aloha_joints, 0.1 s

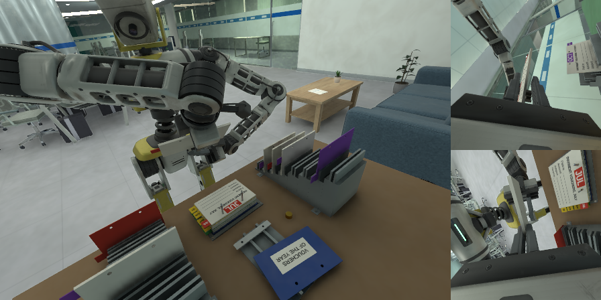R joints 109 14 -113 68 -26 102 -28, 391 -39 318, -69 17 -70, 69 -15 -71, 4. L joints 53 41 -107 116 -115 -52 -149, 323 -31 252, 31 -83 47, 69 -14 -71, 24. Torso joints 465. Base. Camera 795 -216 544, -71 45 -54, 59 80 -11
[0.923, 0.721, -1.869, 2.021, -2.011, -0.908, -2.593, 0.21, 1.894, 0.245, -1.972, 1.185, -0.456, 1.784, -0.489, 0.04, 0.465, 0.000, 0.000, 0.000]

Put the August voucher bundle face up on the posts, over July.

[0.933, 0.721, -1.859, 2.024, -1.999, -0.899, -2.587, 0.21, 1.889, 0.255, -1.973, 1.215, -0.452, 1.760, -0.478, 0.00, 0.464, 0.000, 0.000, 0.000]
